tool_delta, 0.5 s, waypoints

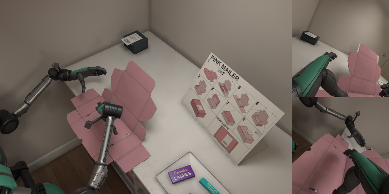R -194 939 686, 9 99 5, -55 1 84, 96, tips 15 -32 110, 21 126 110, 4 127 111, -13 125 110, -29 120 90. L -282 930 937, 76 28 -58, -64 17 -75, 96, tips 15 31 111, 21 -125 111, 4 -126 112, -13 -125 109, -29 -119 91. Base. Camera 1820, -2 75 66, 100 2 0

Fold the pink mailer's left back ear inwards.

R494499507500500500500t500508506i500487509m500487510r500489508l501491508 L490475508500500500500t500488508i501510508m500510508r500510507l501508507
